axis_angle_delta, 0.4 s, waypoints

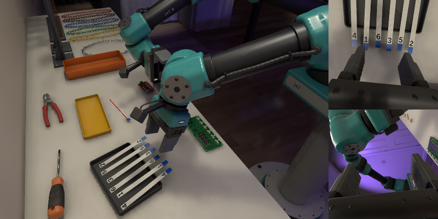R 739 -125 168, -16 99 0, -1 0 -100, 93. L 804 27 85, 33 9 -94, 25 -97 -1, 62. Camera 912 395 517, -23 -72 -66, -95 30 1

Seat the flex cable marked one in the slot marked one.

right position: 0.0 0.0 0.0; rotation: 0.70 -0.23 -0.67 0.4; gripper: 3.9
left position: -2.7 2.7 -1.8; rotation: 0.00 -0.02 1.00 4.0; gripper: 1.5
